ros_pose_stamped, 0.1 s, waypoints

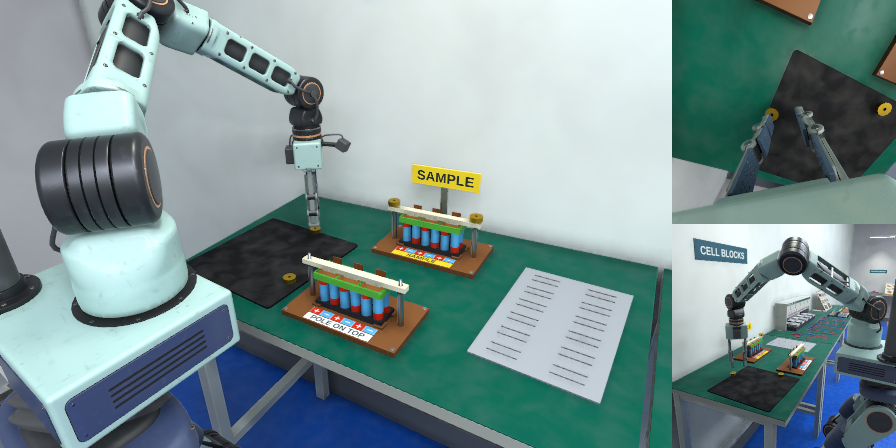R 542 166 851, -1 -1 -100, -76 -65 2, 41. Base. Camera -180 -523 1300, 68 59 -44, 63 -78 -6
pose: {position: {x: 0.5421, y: 0.1656, z: 0.8507}, orientation: {x: 0.907, y: -0.421, z: -0.005, w: 0.007}}
gripper: {position: 0.0406}
base: {forward: 0.0000, left: 0.0000, turn_left: 0.000}

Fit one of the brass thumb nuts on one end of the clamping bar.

pose: {position: {x: 0.5590, y: 0.1821, z: 0.8296}, orientation: {x: 0.923, y: -0.385, z: 0.000, w: -0.002}}
base: {forward: 0.0002, left: -0.0004, turn_left: 0.000}
